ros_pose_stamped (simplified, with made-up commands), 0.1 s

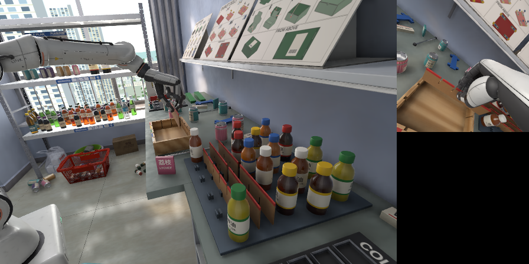R 724 79 989, 10 -10 -99, 92 -38 13, 0, tips 22 57 176, 34 75 177, 9 75 178, -14 61 79, -31 59 72. Base. Camera 291 -667 1219, 55 74 -39, 78 -63 -8
pose: {position: {x: 0.7242, y: 0.0788, z: 0.9894}, orientation: {x: 0.830, y: 0.554, z: 0.014, w: 0.067}}
gripper: {position: 0.0000}
thumb: {thumb_x: 0.0216, thumb_y: 0.0565, thumb_z: 0.1757}
index: {index_x: 0.0339, index_y: 0.0754, index_z: 0.1773}
middle: {middle_x: 0.0092, middle_y: 0.0748, middle_z: 0.1775}
ring: {ring_x: -0.0140, ring_y: 0.0608, ring_z: 0.0794}
little: {little_x: -0.0310, little_y: 0.0594, little_z: 0.0721}
base: {forward: 0.0000, left: 0.0000, turn_left: 0.000}

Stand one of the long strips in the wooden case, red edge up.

pose: {position: {x: 0.7231, y: 0.0791, z: 0.9863}, orientation: {x: 0.830, y: 0.554, z: 0.014, w: 0.067}}
gripper: {position: 0.0004}
thumb: {thumb_x: 0.0243, thumb_y: 0.0790, thumb_z: 0.1668}
index: {index_x: 0.0314, index_y: 0.0660, index_z: 0.1736}
middle: {middle_x: 0.0080, middle_y: 0.0640, middle_z: 0.1722}
ring: {ring_x: -0.0142, ring_y: 0.0611, ring_z: 0.0790}
little: {little_x: -0.0305, little_y: 0.0594, little_z: 0.0721}
